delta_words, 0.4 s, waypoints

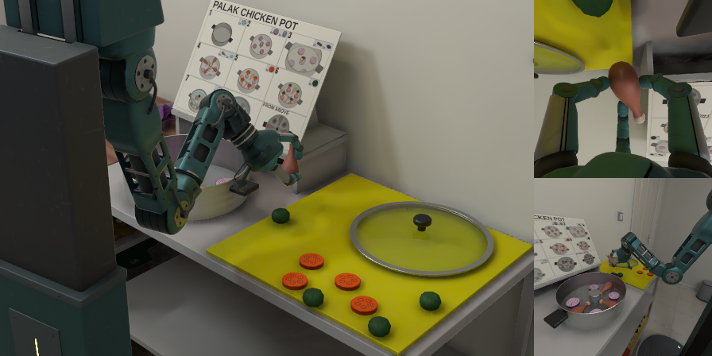R 62 854 1728, 60 60 53, -31 -43 85, 44, tips 0 -30 152, 29 17 152, -23 13 151. Base. Camera 978, 0 46 89, 100 -1 0

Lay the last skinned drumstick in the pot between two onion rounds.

R left 29 away 21 tipaway 32 cw 20 tipleft 24 close 15t500509497i486490494m506501498
